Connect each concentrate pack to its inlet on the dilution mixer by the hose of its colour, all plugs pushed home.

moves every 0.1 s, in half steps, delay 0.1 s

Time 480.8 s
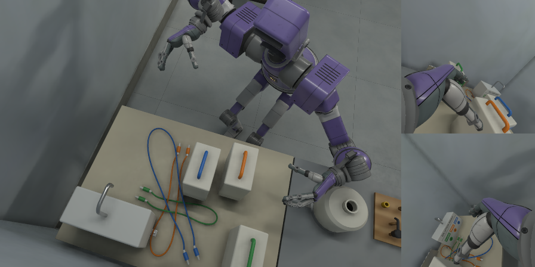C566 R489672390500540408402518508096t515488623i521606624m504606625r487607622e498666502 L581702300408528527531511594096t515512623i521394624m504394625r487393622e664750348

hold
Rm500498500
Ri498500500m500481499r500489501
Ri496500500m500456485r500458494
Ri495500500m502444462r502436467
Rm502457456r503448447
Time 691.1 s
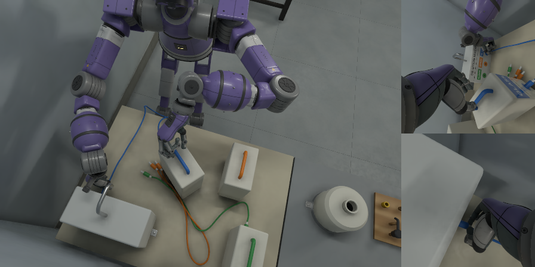C566 R422753304541587471417549528000t515538605i519554608m507545563r490542556e407701384 L490696324529585456583500555031t515476624i524430625m506430625r490460566e569669362

R500498492r500501500
R500500500500500500500t505517490i504482486m500500502r500500502
Rt503502498i501498496m500499507r500499505
Rt503492502i499511499m500499507r500497509
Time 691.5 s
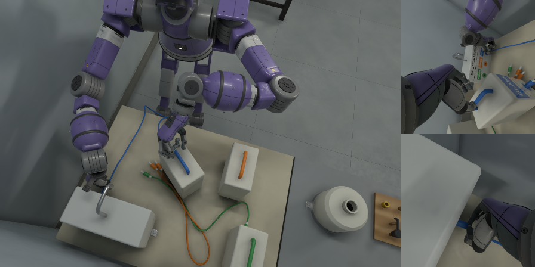C566 R422753304541586471418549529000t515538605i519554608m507545564r490543557e407702384 L489696324529585456583500555031t515476624i524430625m506430625r490460566e570669362

R500500498t502489502i498512500m499500506r500498508
Rt502488502i498512500m499500506
R500500502500498502500t500494501i499505501
R503498505496498501500t500499500i500501500m500500502
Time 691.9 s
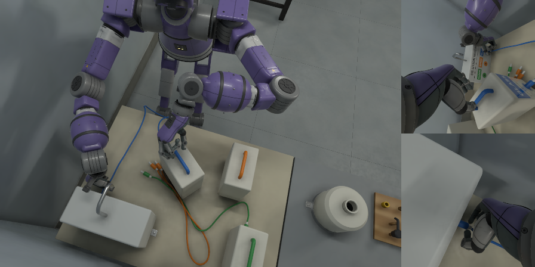C566 R422753304541586471417549528014t518527607i517567608m506544573r490540566e407702384 L490697324529585456583500555031t515476624i524430625m506430625r490460566e570669362

R503496507493498503500t500502500m500500501
R503496507i500499500
R502496502498500502500i500499500
R500500500498500500500
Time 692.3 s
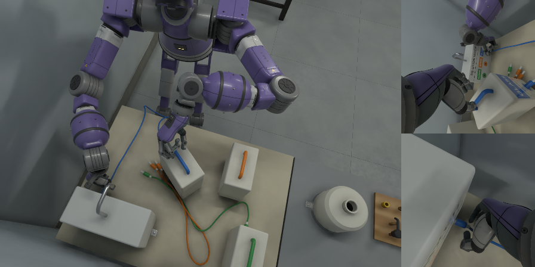C566 R422753305540586469416548526013t518528607i517567608m506543574r490540566e405703386 L489697324529585456583500555031t515476624i524430625m506430625r490460566e570669362

R500500500
hold
Rt500502500i500497500
R498502498t500504500i501495500
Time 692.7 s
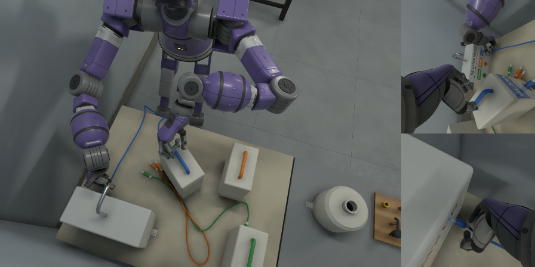C566 R422753305540586468416549525012t518528607i517567608m506543574r490540566e404703386 L489697324529585456583500555031t515476624i524430625m506430625r490460566e569669362

R497502495i501495500
Rt500503500i501495500
Ri500495500
Rt500502500i500495500
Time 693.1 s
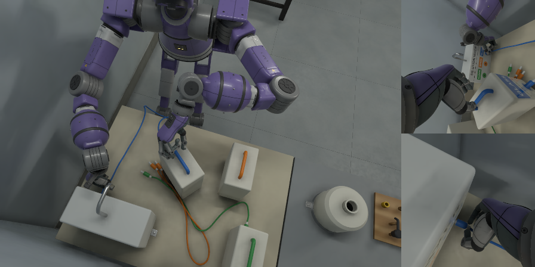C566 R422753304540586468416549525005t518532607i518561608m506543574r490540566e405703386 L490697324529585456583500555031t515476624i524430625m506430625r490460566e569669362

Rt500502500i501494500
Rt500503500i501494500
Rt500503499i501494499
Rt500499499i500499499
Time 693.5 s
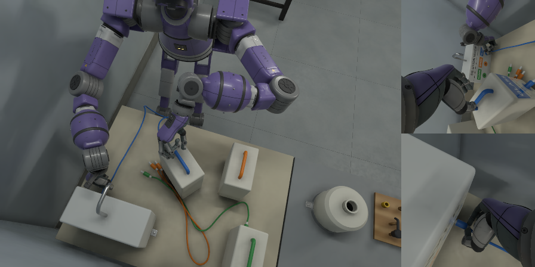C566 R422753304540586468416549525000t518534607i519555609m506543574r490540566e405703386 L489697324529585456583500555031t515476624i524430625m506430625r490460566e569669362

Rt501509494i502490493m500500498r500500499
R500498500t503519488i504482486m500500497r500500497
R502496498t504526482i505476480
R501494494500500500500t503525483i503475479m500500497r500500497
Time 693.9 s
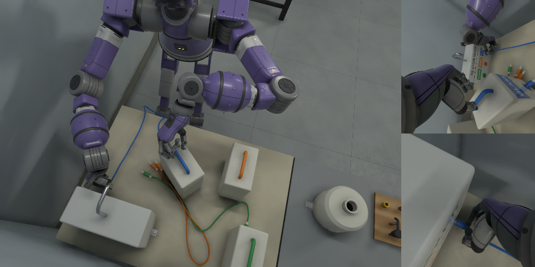C566 R422753305540586468416549526000t518536605i520554608m506544572r490540564e405703386 L489696324529585456583500555031t515476624i524430625m506430625r490460566e569669362

R499496494i505476480m500500497r500500497
R499496494502500498500m500500497
R497496493t504524483m500500497r500500497
R496498489502500498500t504525482i506475479m500500497r500501497
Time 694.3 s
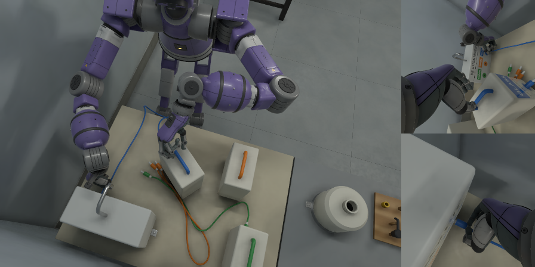C566 R422752305541586470417549526000t517537605i519554608m506544569r490540561e405702385 L490696324529585456583500555031t515476624i524430625m506430625r490460566e569669362

R494498482502500500500
R493496476502500500500m500500497r500501498
R492496473
R492496473m500501497r500501498
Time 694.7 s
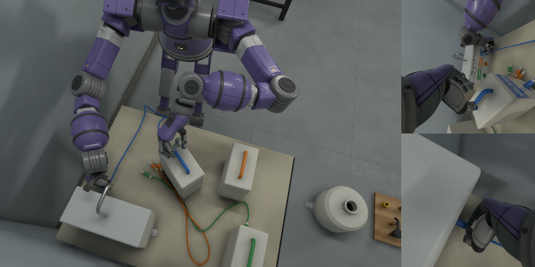C566 R422752303541587471417548527000t517538606i519554608m506544565r490541558e408701383 L490696324529585456583500555031t515476624i524430625m506430625r490460566e569669362

hold
hold
hold
hold
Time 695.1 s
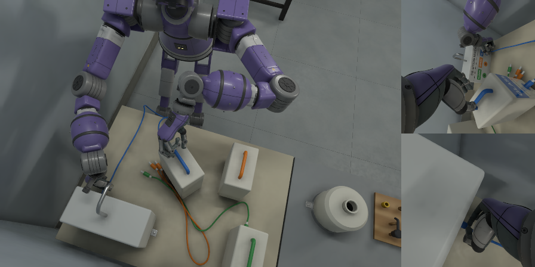C566 R422752303541587472417548528000t517538606i519554608m506545563r490542556e408701383 L490696324529585456583500555031t515476624i524430625m506430625r490460566e569669362

hold
R496498491500500500500t504522484i506477481m500500501 L500508492
R500498500t502511493i502489491m500498503r500499504 L503516488
R500498502t501496499i500506498m500499507r500499505 L506526483
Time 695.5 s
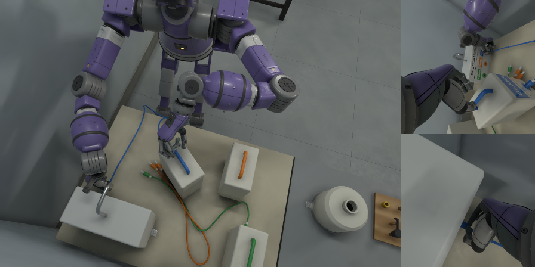C566 R422752303541587472417548528000t517538606i519554609m506545563r490542556e408701383 L490697324529585456583500555031t515476624i524430625m506430625r490460566e570670362

R500496502t500490502i498512499r500497507 L510530484
R495490503t499488503i497513500m500500506r500499507 L512532482
R494484507t499490502m500500506 L512534482500498500500
R491476512t500497499i499502500m500500504 L510530482
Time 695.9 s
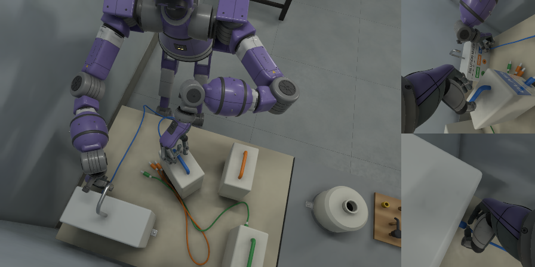C566 R422751304541587472417548528012t517528608i518566608m506543571r490540564e406701384 L492703320529585456583500555031t515476624i524430625m506430625r490460566e572673363

R490470518t500501499i500499500e473492510 L509526488
R491470521e471490510 L506518491
R492472519 L503512495
R494478515
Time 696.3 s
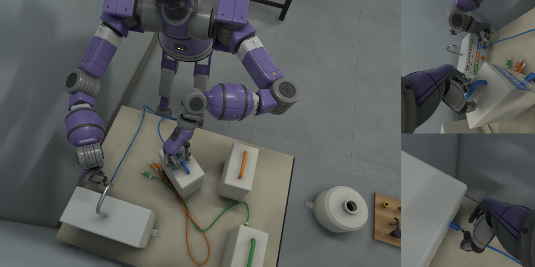C566 R420745308541587471417548528013t517527607i517566608m506543574r490540566e401699386 L493708318529585456583500556031t515476624i524430625m506430625r490460566e573676364

R497484512
R498492508
hold
hold
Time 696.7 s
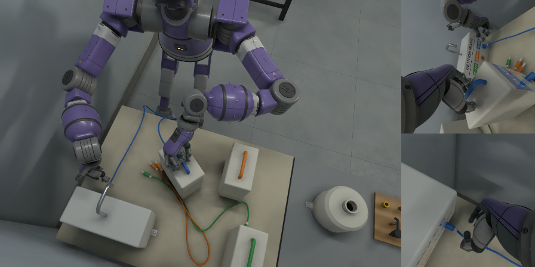C566 R419742310541587472417548528012t517528607i517566608m506543574r490540566e399699387 L493708317529585456583500556031t515476624i524430625m506430625r490460566e573676364

hold
hold
Li500499501
hold
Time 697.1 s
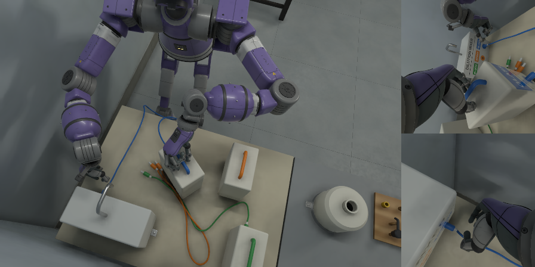C566 R419742310541587472417548528012t517528607i517566608m506543574r490540566e399699387 L493708317529585456583500556031t515476624i524430625m506430625r490460566e573676364

Li500500501m500501500
Lt500496500i500506500m500505500
hold
Li500507499m500505500
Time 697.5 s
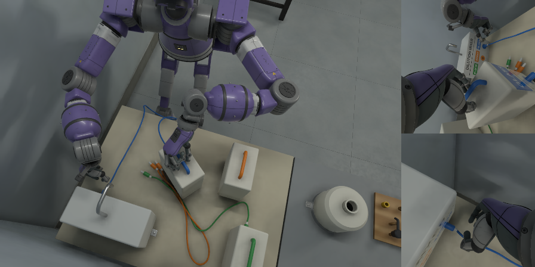C566 R419742310541587472417548528012t517528607i517566608m506543574r490540566e399699387 L493708317529585456583500556027t515475624i523433626m506433625r490460566e573676364

Lt500497500i500507499m500505500
Li500506500m500505500
Lt500497500m500505500
Lt500497500i500504500m500505500
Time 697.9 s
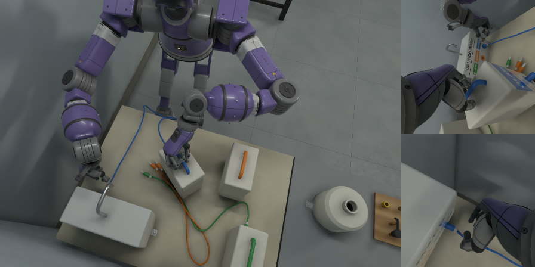C566 R419742310541587472417548528012t517528607i517566608m506543574r490540566e399699387 L493708317529585456583500556016t515471624i523440626m506439625r490460566e573676364

Lt500497500i500506499m500505500
Lt499497501i500506500m500505500
Lt499496500i500505500m500505500
Lt500496500i500504500m500501500
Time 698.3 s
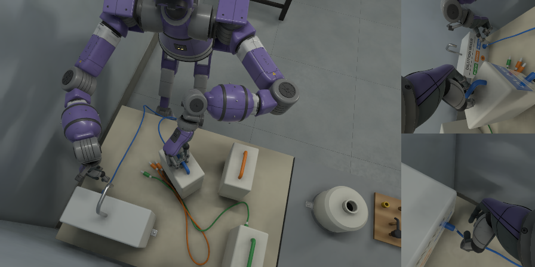C566 R419742310541587472417548528012t517528607i517566608m506543574r490540566e399699387 L493708317529585456583500556008t515468624i523446626m506444626r490460566e573676364

Lt500494500
Li500502500m500499499
Lt500495500m500500499
Lt502485494i498508496m499510495r500500499
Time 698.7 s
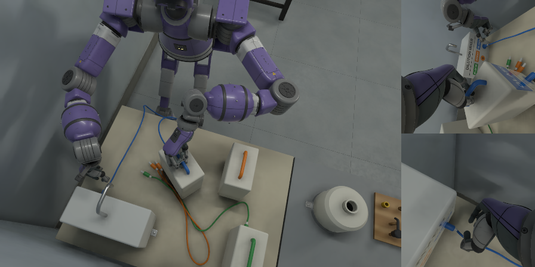C566 R419742310541587472417548528012t517528607i517566608m506543574r490540566e399699387 L493708317529585456583500556002t515463625i524448626m507443626r490460566e573676364

Lt504466482i495518491m498520490r500500497
Lt507456471i493524486m498525485
Lt505464478i495517491m498521488r500500497
Lt505464478r500500497
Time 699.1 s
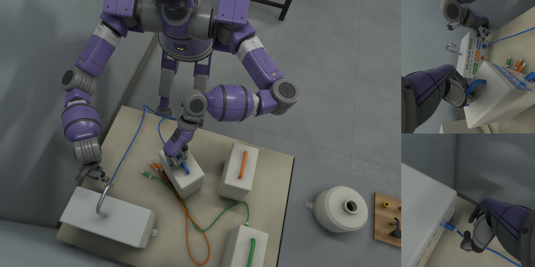C566 R419743310541587472417548528012t517528607i517566608m506543574r490540566e399699387 L494709317529585457583500556000t515460623i523453624m506446625r490460563e573676364

Lt505466481i495515493m498519489
L500494502t506462477i495517491m498521487r500500497
L500488502t507457472i494519489m498523485r500499497
L499476504t508454467i493522487m497525483
L499462504r500499497
